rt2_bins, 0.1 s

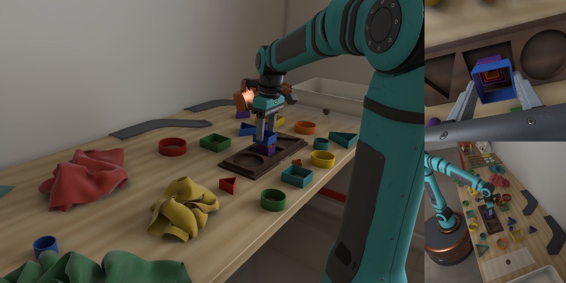R 321 -458 74, 1 0 -100, 34 94 1, 54. Camera 161 527 462, 29 -87 -39, -94 -33 3

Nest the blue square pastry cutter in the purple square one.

0 128 128 128 128 128 128 136
